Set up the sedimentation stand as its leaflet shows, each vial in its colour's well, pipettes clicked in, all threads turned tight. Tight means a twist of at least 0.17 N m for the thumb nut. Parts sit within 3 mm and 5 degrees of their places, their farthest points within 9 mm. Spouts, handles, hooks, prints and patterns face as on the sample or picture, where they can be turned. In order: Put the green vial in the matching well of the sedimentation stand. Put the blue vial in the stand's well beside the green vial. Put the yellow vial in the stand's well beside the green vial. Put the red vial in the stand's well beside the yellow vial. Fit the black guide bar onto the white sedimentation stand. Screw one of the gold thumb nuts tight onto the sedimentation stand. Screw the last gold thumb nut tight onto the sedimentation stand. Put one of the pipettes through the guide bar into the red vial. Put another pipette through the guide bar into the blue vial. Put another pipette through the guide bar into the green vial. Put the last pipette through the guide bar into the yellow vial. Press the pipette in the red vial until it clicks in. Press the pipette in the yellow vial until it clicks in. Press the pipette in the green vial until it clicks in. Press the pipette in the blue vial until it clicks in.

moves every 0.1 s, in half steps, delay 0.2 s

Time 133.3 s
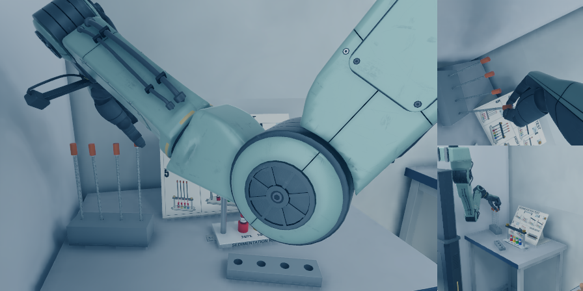C515 R458539395541586530458489590000t520544648i521571650m508553582r487549573e518527313

R500480500
Rm500501497r500501498
hold
Rr499502499
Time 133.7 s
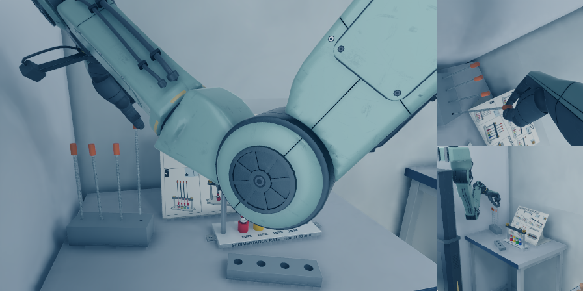C515 R458530395541586529458490590000t520544648i521571650m508553578r487550569e515525315

Rr499498500
Rr500498500
hold
Rr500499501
hold
Rr500499501
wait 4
R508486503500498500500
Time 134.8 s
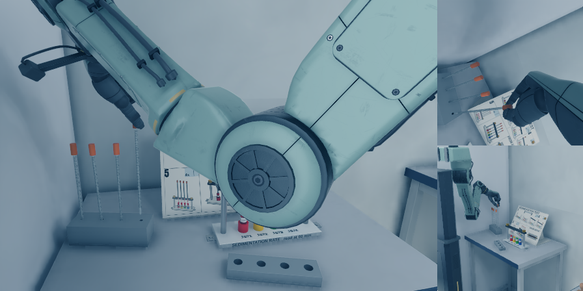C515 R457530395542586529458490590000t520544648i521571650m508554576r486548569e515525315

R521472506
R546462511502494499500
R568458516502488499500
R583458515502486499500
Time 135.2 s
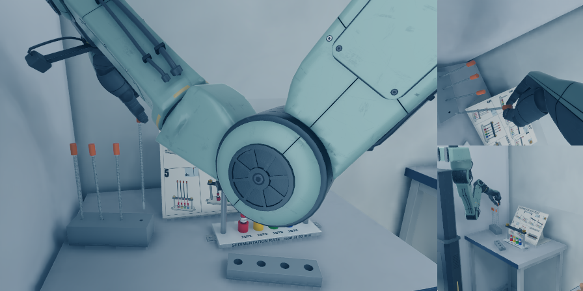C515 R461526396541586530456490589000t520544648i521571650m508554576r486548569e515525316

R589458514502486499500
R588454517502488499500
R587454520504488498500
R586454521504486498500
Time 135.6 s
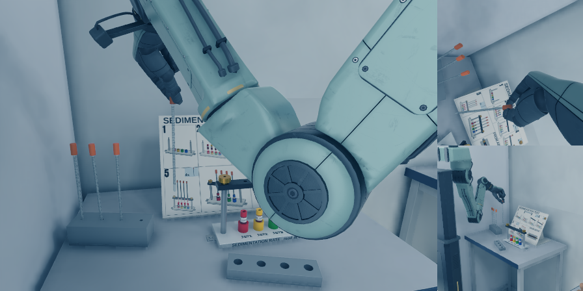C515 R479517400538585536447488584000t520544648i521571650m508554576r486548569e524529317

R587456520501486497500
R593464513499486498500
R595478503500486500500
R586496489500488500500
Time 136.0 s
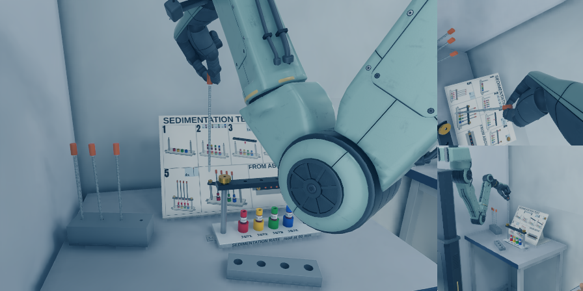C515 R498507404534584542437487577000t520544648i521571650m508554576r486548569e532530322

R570512479497490499500
R544522481497494499500
R522524489
R507514496499498498500
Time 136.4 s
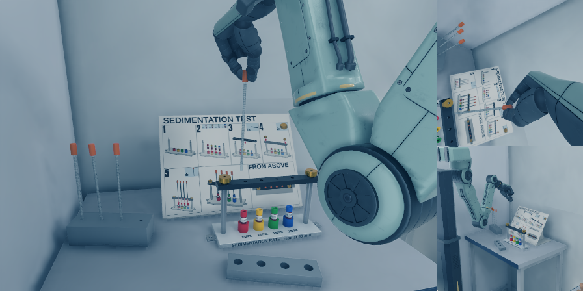C515 R516507401529585544431487571000t519544648i521571650m508554576r486548569e543534322

hold
R500500500
hold
hold
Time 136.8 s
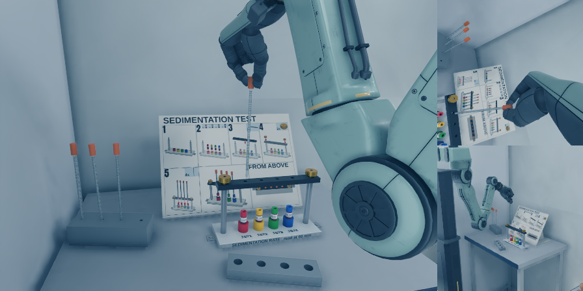C515 R517509401529585544429488570000t520544648i521571650m508554576r486548569e546536318

R497504499
R497506499498502501500
hold
hold
R500502500
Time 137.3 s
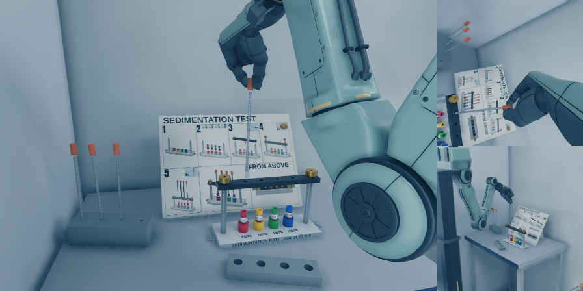C515 R517510400529585543430488570000t520544648i521571650m508554576r486548569e546536318

R500506500
R500506500
R500506500
R500508500
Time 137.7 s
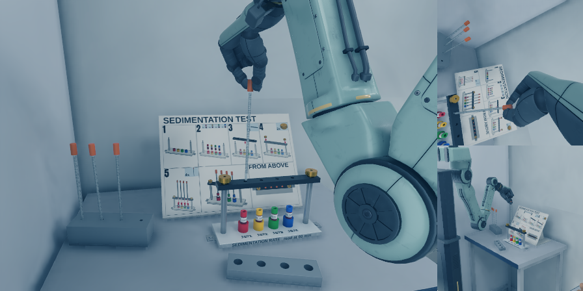C515 R517511400530585543430488571000t520544648i521571650m508554576r486548569e547536317

R500510500
R500508500
hold
hold
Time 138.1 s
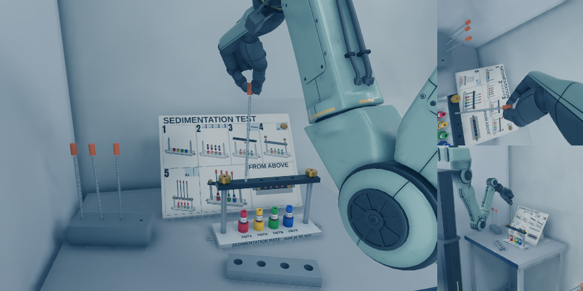C515 R517513400530585543430488571000t520544648i521571650m508554576r486548569e548537316

hold
hold
R500518500
R500540500
R500566500
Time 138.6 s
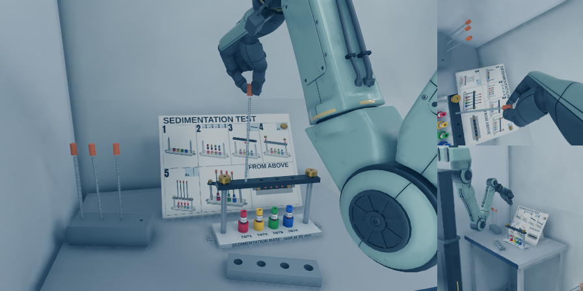C515 R517513400529585543430488571000t520544648i521571650m508554576r486548569e548537316

R500584500
R502590499
R501584497
R499564498
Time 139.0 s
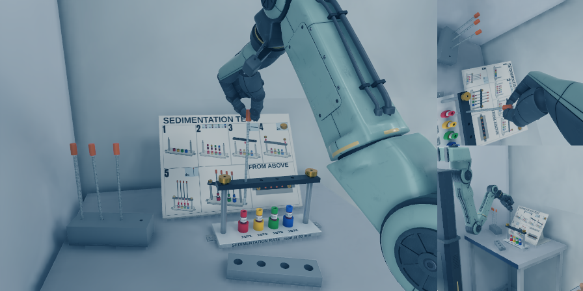C515 R517529400530585543430489571000t520544648i521571650m508554576r486548569e554540305

R500542500
R500522500
hold
hold
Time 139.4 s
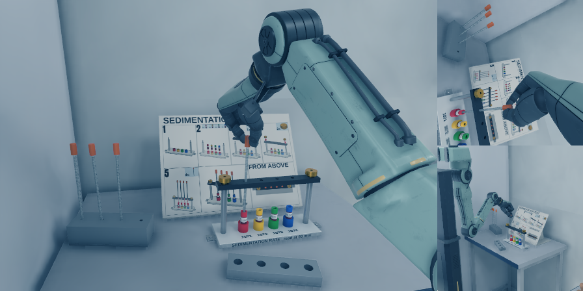C515 R517542400530585543430489571000t520544648i521571650m508554576r486548569e559542295

R500502500t501506498i501494498r500499500
Rt500502499i500498499
Rt500499500i500501500r500501500
Rr500501500
Rt500499500i500501500
Rt500499500
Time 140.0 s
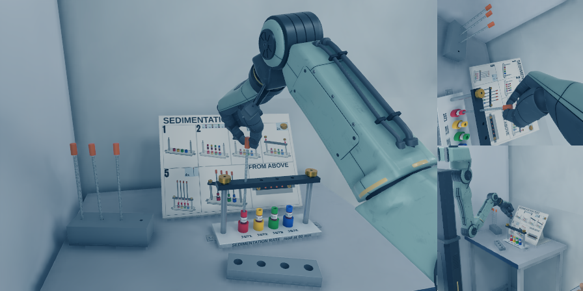C515 R517542400529585543430488571000t519543648i521572650m508554576r486548569e559542295

R500498500t500497500i499503500
R500494500t500492500i499507500m500499503r500500503
R500478500t501489500i499509500m500500505r500500506
R497464499500498500500t500491500m500497507r500499507
R475456494502488499500t500495500m500499508r500500506
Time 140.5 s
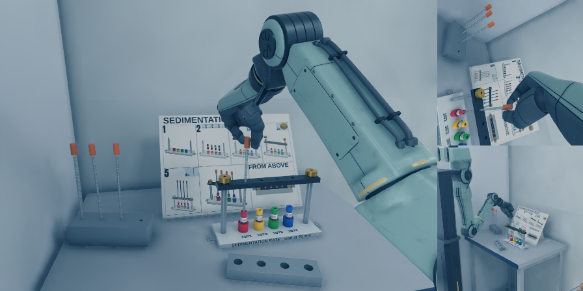C515 R517542400529585543430488571006t519539648i521576650m508553577r486548570e559542295

R457458490502478499500m500501505r500501504
R468474493501484497500m499502504
Rm499500503
Rm500500503r500500501
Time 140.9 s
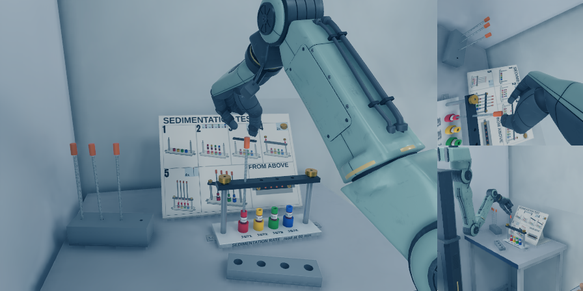C515 R512533399526585547424488564017t519531648i520582650m508552586r486548578e556541300

hold
hold
hold
R479498497500490500500
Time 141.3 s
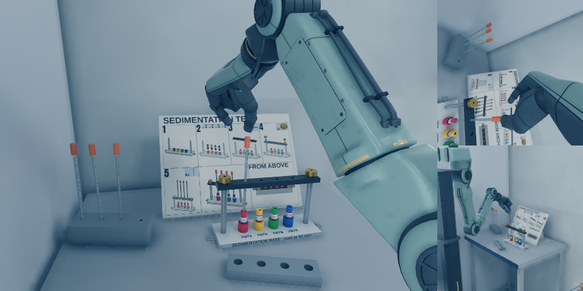C515 R511532399526584547423489562018t519531648i520582650m508552589r486548580e555541301

R459498493502480499500
R454498491504476498500
R453500494504476498500
R453502494502476499500
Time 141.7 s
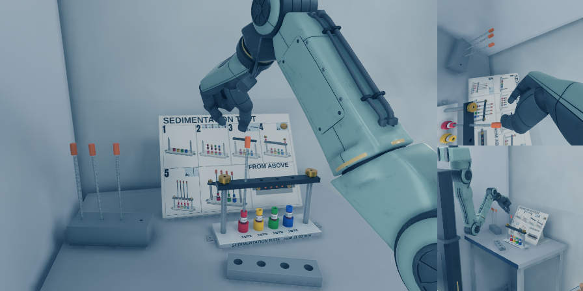C515 R506532399522584549418489556018t519531648i520582650m508553589r486548580e555541302

R453504494502476499500
R454504496504476500500
R452504497504476500500
R452504497503478501500
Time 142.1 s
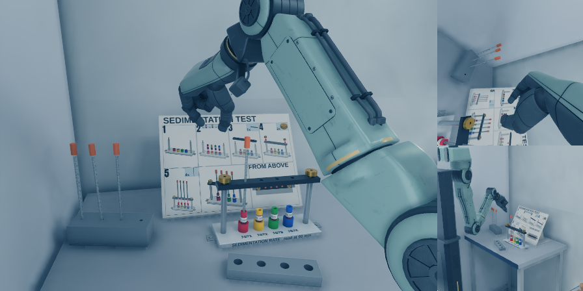C515 R495532397514583555409489540018t519531648i520582650m508553589r486548580e553540303

R452504497503478501500
R452504497503476501500
R452504497503476501500
R451502499503476501500
